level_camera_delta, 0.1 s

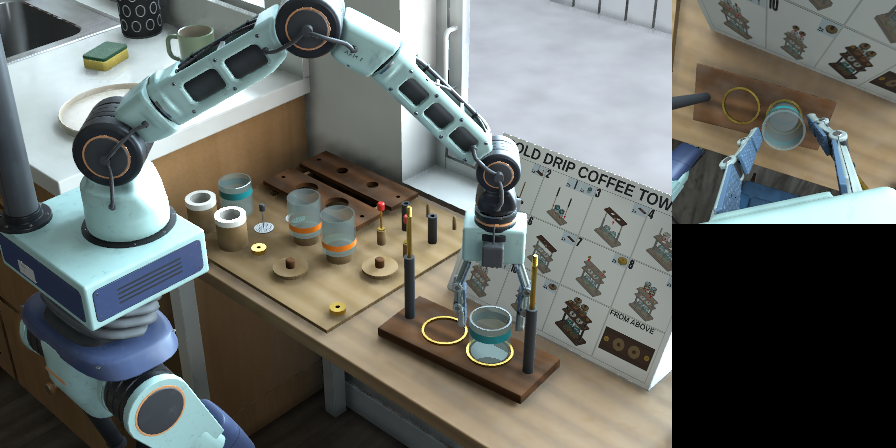R 205 1045 1389, 0 100 0, 98 0 -18, 80. Base. Camera 1881, -2 53 85, 100 4 0

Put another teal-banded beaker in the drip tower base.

R497458503500500500500
